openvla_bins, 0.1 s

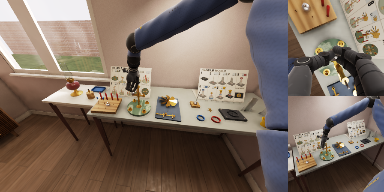R -93 -55 757, -13 64 76, 56 -59 59, 0, tips 0 -14 176, 15 0 175, -15 11 179. Base. Head -7 34. Camera 1375, 0 -82 -57

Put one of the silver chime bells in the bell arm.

128 128 128 128 128 128 0 128 125 129 128 129 128 128 132 129 128 128 128 128 128
